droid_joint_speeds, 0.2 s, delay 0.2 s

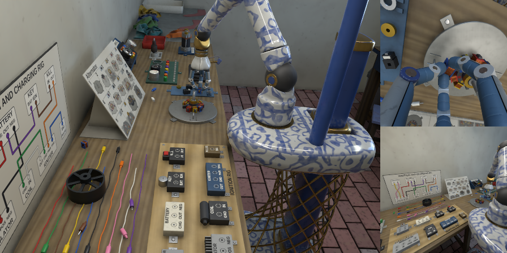R joints 50 30 -1 110 2 44 -133, 325 -329 93, -3 6 -100, 19 98 5, 10, tips 0 -4 145, 16 8 148, -14 8 147. Torso joints 583. Base. Camera 412 1113 743, -3 -86 -52, -100 0 5

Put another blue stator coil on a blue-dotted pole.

[-0.03, 0.15, 0.02, 0.02, 0.00, -0.17, 0.04, 1.00, 0.000, 0.000, 0.000, 0.000, 0.000, 0.000, 0.000, 0.000, 0.000, 0.000, 0.000, 0.000, 0.00]
